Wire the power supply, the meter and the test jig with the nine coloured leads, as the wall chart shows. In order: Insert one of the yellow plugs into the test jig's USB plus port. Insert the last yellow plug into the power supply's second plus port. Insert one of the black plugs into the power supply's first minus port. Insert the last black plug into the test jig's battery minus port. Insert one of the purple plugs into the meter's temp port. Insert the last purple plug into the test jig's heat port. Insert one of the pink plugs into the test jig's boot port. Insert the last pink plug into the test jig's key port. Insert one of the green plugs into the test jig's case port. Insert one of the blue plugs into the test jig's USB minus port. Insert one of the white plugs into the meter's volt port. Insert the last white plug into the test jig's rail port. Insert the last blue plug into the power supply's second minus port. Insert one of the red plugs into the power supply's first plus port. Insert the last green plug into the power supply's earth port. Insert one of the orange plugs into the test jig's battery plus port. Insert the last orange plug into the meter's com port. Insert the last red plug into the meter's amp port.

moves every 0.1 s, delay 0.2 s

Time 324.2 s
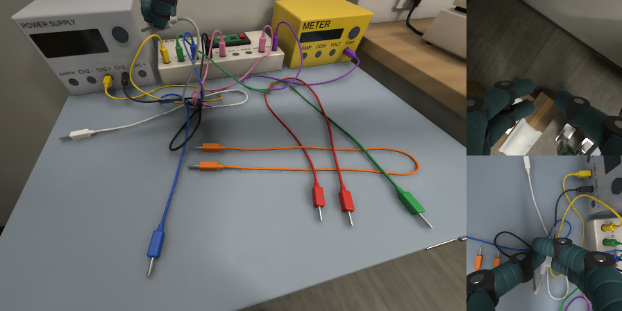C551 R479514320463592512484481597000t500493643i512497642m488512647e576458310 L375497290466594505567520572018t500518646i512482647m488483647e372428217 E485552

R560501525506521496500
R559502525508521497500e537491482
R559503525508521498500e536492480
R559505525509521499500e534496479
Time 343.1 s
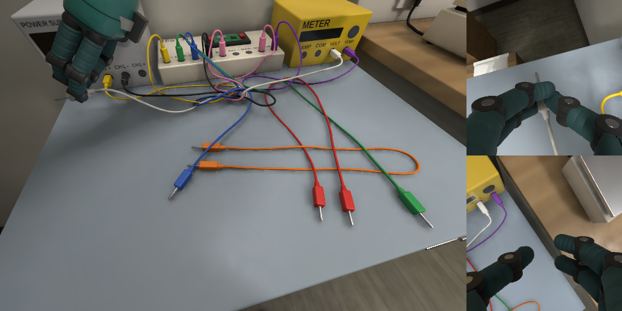C551 R577498345526594522594481472019t500481646i512518647m488517647e620448285 L444533316436574478496525597000t500508644i512502643m488488647e435459280 E485552

L544466528511497486500
L544470528513496483500
L542477528515495479500t500487494i500503498m500518491
L540484528518494476500t500484492i500506497m500521490
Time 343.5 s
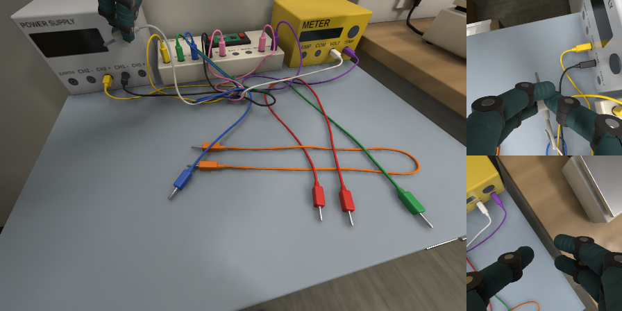C551 R577498345526594522594481472019t500481646i512518647m488517647e620448285 L463518328453588488496511599000t500508644i512502643m488488647e442450281 E485552

L536493526519493473500t500481490i500508495m500523488
L534499525519493470500t500478487i500510494m500526486
L533505527519493469500t500476486i500512493m500528485
L532509530518493469500t500474483i500513491m500531482
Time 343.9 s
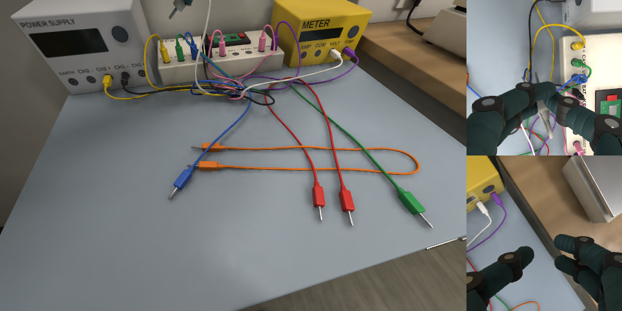C551 R577498345526594522594481472019t500481646i512518647m488517647e620448285 L481513340488599510487488598000t500508644i512503642m488488647e439446280 E485552

L531517534515493471500i500513492
L529525536513495474500
L524531533511496477500m500532482
L518533528509496481500
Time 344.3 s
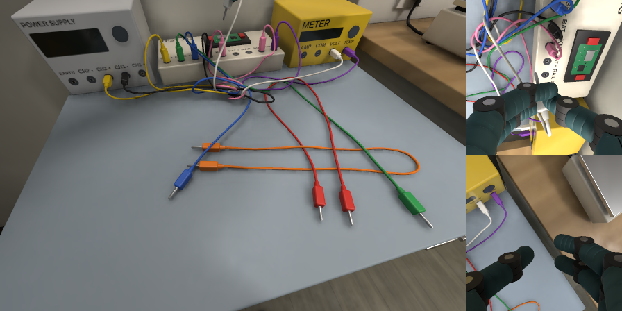C551 R577498345526594522594481472019t500481646i512518647m488517647e620448285 L497518354528590533469476592000t500507643i512504641m488488647e430455279 E485552

L510530517506497488500t500472482m500529485
L504524506503499494500
L501515501t500474484i500511494m500528486
L500507500501500499500t500480488i500507496m500524488
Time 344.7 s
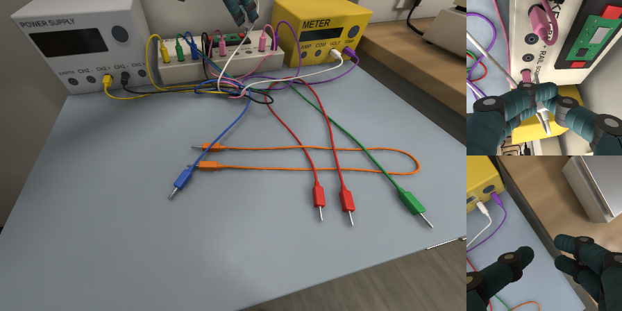C551 R577498345526594522594481472019t500481646i512518647m488517647e620448285 L504529364546577543460475588000t500506643i512504641m488488647e433471279 E485552

L499502500501500500500t500486492i500503498m500520491
L499501499t500489495i500501500m500517493
hold
L500500500
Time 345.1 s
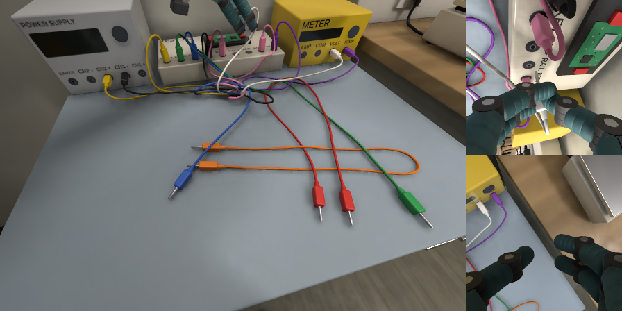C551 R577498345526594522594481472019t500481646i512518647m488517647e620448285 L504532364547576544460474588000t500507643i512503642m488487648e434474278 E485552

hold
L502501499499500498500
L504502499498500497500
L504503499498500497500
